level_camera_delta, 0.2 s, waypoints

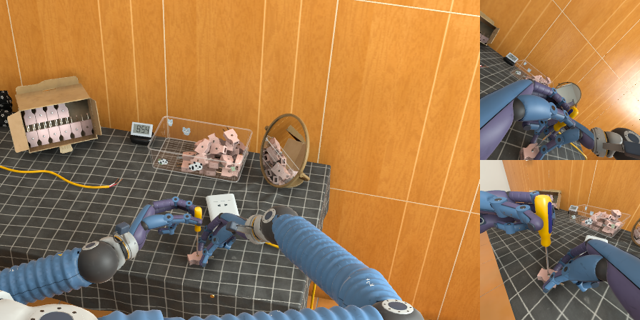R -44 1308 1239, -62 77 -17, -26 1 96, 15, tips 17 20 145, 15 61 142, 7 37 67, -9 32 59. L -66 1186 1233, 99 2 14, 14 4 -99, 13, tips 16 -27 145, 24 -55 142, 7 -55 143, -9 -29 61. Camera 1936, 2 64 77, 100 -3 0

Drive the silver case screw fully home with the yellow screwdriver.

R500500501500500500485t497509501i501490497m500500500r500500500 L500500498500458498487t502470497i497515494m498513493r500500500
